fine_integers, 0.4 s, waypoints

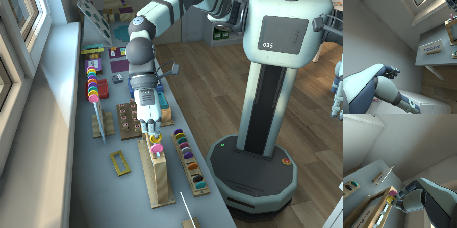R 673 -234 962, 1 1 -100, 85 53 1, 0, tips 13 31 105, 15 43 106, 5 38 54, -9 36 47. L 545 137 1072, 0 0 -100, -100 0 0, 81, tips 13 10 103, 18 -89 104, 3 -89 105, -11 -90 102. Base. Camera 1090 1 1395, -72 -33 -62, -39 92 -3
67306,-23359,96176,15152,27436,154,0,1273,3135,10496,1493,4328,10552,541,3783,5362,-859,3603,4738,54485,13730,107228,22207,-22209,-24,8060,1261,1029,10332,1774,-8900,10427,338,-8949,10526,-1056,-9013,10209,0,0,0

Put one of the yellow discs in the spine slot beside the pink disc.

67122,-23437,94376,15168,27428,117,45,1630,4675,10007,1594,3517,10239,540,3782,5279,-859,3602,4703,54560,13686,107154,22212,-22213,-10,8060,1261,1029,10332,1774,-8900,10427,338,-8949,10526,-1055,-9013,10209,-46,18,1
